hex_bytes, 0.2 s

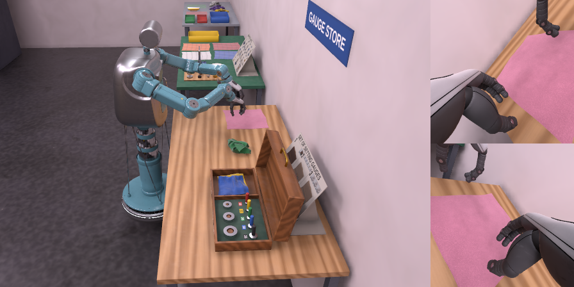R 145 1065 2048, 0 100 0, 90 0 43, 40, tips 15 19 124, 24 75 125, 6 74 125. L 147 1066 2260, 0 100 0, -97 0 23, 40, tips 15 -19 124, 24 -74 126, 7 -74 125. Base. Camera 1143, 0 53 84, 100 0 0

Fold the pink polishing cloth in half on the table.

6B68D08467EC7FE99794D80080080080080080080080080084F70284B7F6811674944800800800800800800800800800800800800
